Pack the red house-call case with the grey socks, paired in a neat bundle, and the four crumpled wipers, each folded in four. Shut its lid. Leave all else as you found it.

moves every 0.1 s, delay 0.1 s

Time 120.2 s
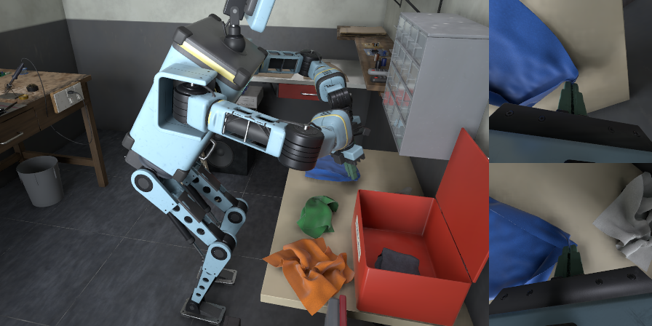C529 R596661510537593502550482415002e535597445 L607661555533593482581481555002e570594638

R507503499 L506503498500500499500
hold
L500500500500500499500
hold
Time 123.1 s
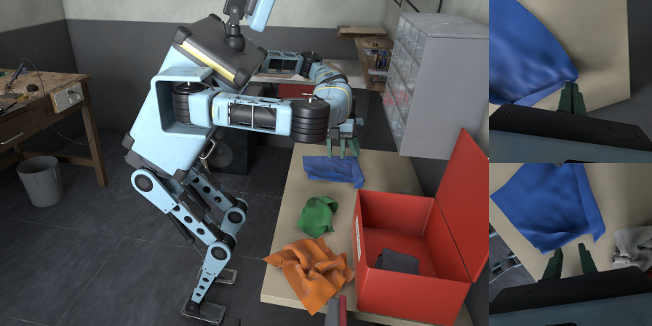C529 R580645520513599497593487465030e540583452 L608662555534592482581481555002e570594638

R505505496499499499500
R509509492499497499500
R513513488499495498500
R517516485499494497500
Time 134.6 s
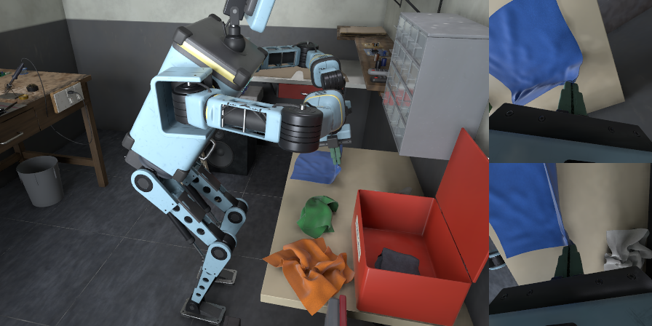C529 R576645513525597505595477478002e533582440 L589645562520597485584491554002e567585647

R469499510501500504500 L471500510501500504500e495496510
R470505510500500503500 L472506510501500504500
R470509511500500503500 L473509510501500504500
R472511511 L474512510501500503500
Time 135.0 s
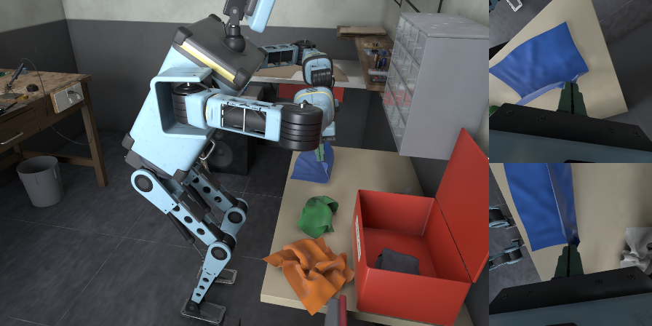C529 R563647518520598506596482478002e533583441 L576647567514598486584495554002e564585651

R475517509501500502500 L476517508501500502500
R478520507 L480520507500500502500
R484518505 L485518505
R489513504e502505504 L490513504500501501500
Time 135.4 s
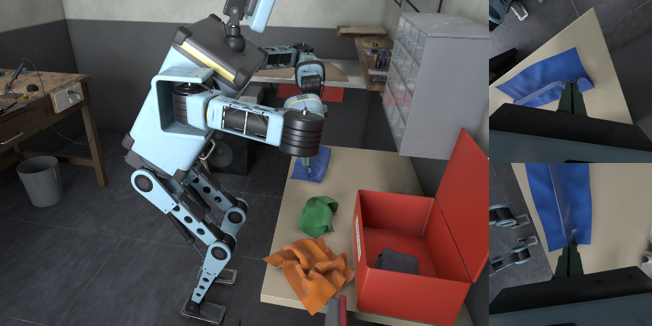C529 R554654521519598507596483477002e534588442 L568654570512598486584497554002e563590654

R494507502 L496506502
L499502501
hold
hold
R497504502 L498505502
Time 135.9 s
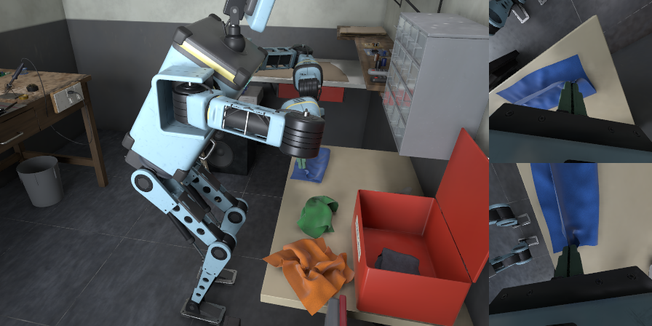C529 R552656522519598507596483478002e535588443 L566656570511598487585498553002e562591654

R493509503 L496510503
R489514505 L494515505
R489516505 L493518506
R492515505 L495516505e498504501
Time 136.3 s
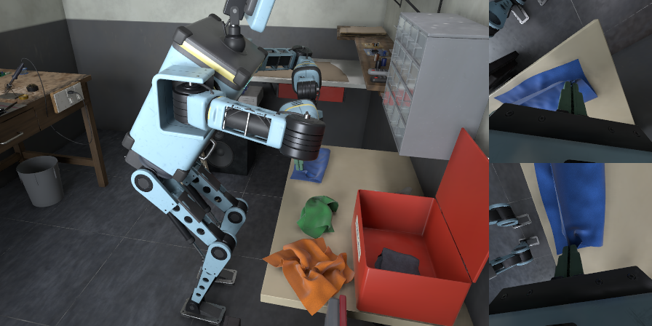C529 R549660523519598507596483477002e536592445 L564661572511598487585498553002e561594656

R495511503 L498512503e499503500
R498506501 L500506501
R499502500
hold
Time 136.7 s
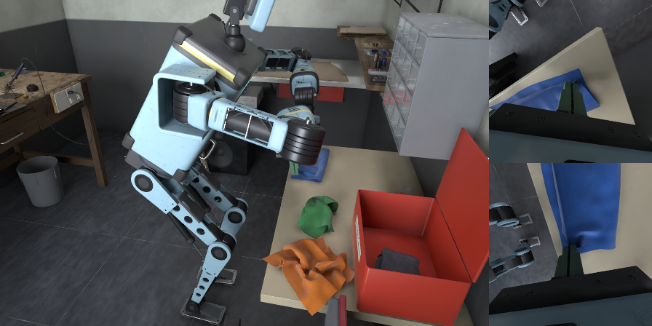C529 R547664525519598507596483477002e536594446 L563665573511598486585498553002e561595656

hold
R499500500500500500528 L500499501501500500528
R497499500 L499498502
R495498501 L498498502500500500500
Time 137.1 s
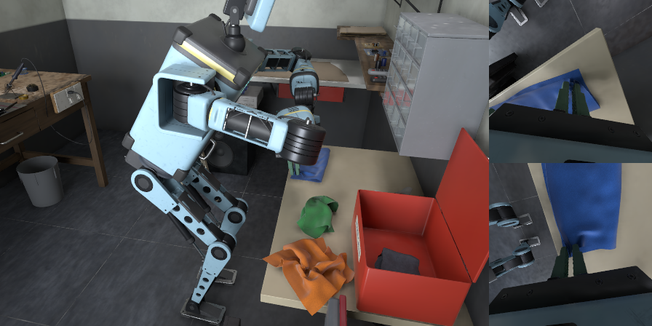C529 R546664525519598507596483478024e536594446 L563665573511599487585497553022e561595656

R496496501 L499497502
R498489501500500501500 L500490502500500502500
R500481500500500502500 L500481503501500503500
R504474502501503504500 L504472506501500504500
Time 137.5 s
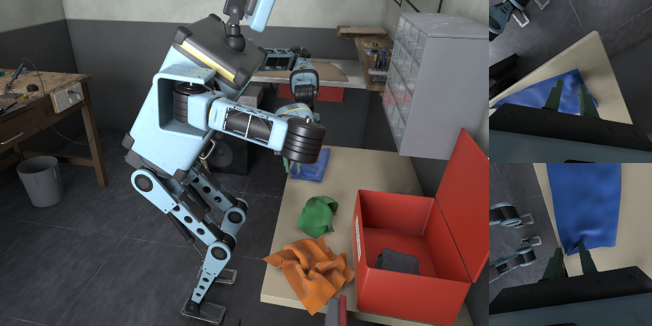C529 R545659525517598507596485477030e536592446 L563660574509599487585499553030e560592657

R509471506502507505500 L508468511501500505500
R514472509502511505500e505482508 L514469518501500505500
R516475511502514505500e506485510 L518471523501500504500
R518477512502515505500 L519472524501500504500
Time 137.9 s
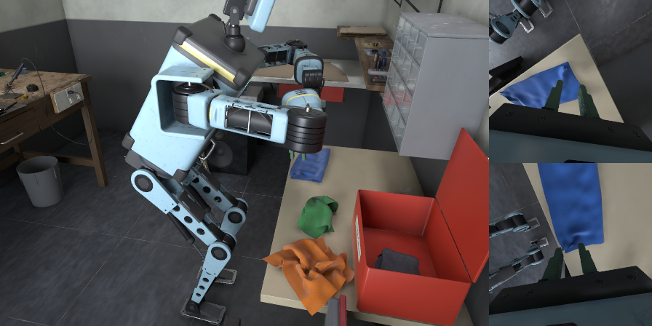C529 R551648528511599508592492463030e538585448 L569647581503599489585504553030e556585664

R518478511502514505500 L518474523501500504500
R514483509502511504500 L515480518501500503500
R510488506501508503500 L511486512e495491504
R505494503501504501500 L505493506500500501500
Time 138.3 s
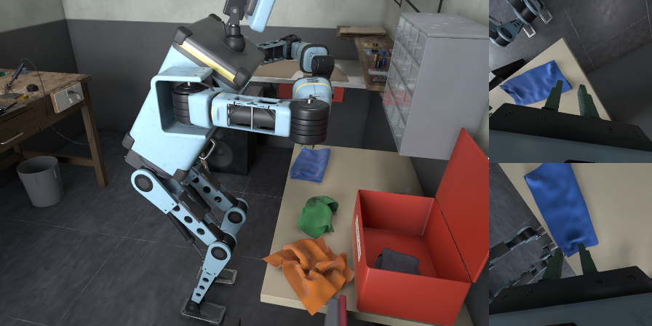C529 R557640532507599509585499447030e539582452 L575638589498599490584507553030e551581668

hold
hold
hold
R501502502500504500510 L503499504501502500500
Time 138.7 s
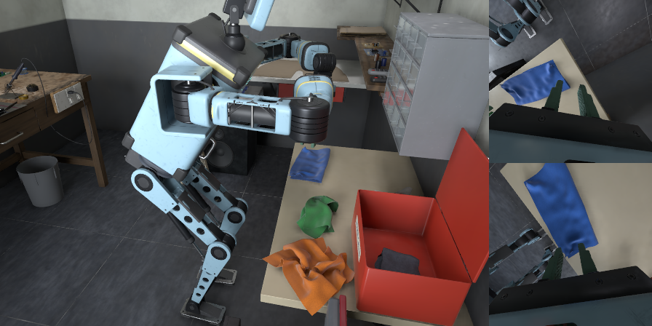C529 R557640532507599510584499446030e539582452 L575637590498599489584508553030e551581668

R502504504499509501500 L505499508500503499500
R503507506499513502500 L507500512500504499500
R503508507499516502500 L508501514500505500500
R503509507499517502500 L507500512500504500500
